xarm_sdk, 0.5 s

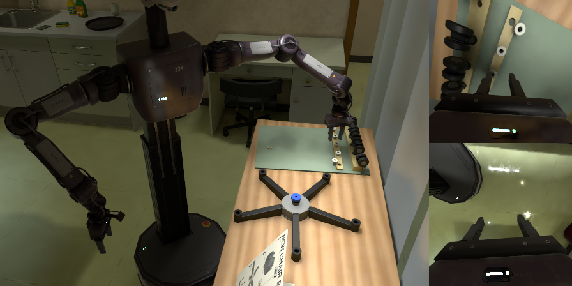R 285 -380 2, 0 0 -100, 86 -50 0, 75. L 272 724 88, 0 0 -100, -33 -94 0, 38. Base. Camera 1361 -419 1127, -74 35 -58, 45 89 -4
right.set_servo_cartesian([285.3, -380.3, 2.0, -179.9, -0.2, 59.8])
right.set_gripper_position(579)
left.set_servo_cartesian([271.8, 724.5, 87.8, 179.9, -0.3, -19.3])
left.set_gripper_position(292)
base.move(0.0, 0.0, 0.0)

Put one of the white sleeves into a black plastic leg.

right.set_servo_cartesian([285.5, -380.4, 2.0, -180.0, 0.2, 59.7])
left.set_servo_cartesian([257.3, 750.0, 83.4, 180.1, -0.3, -13.7])
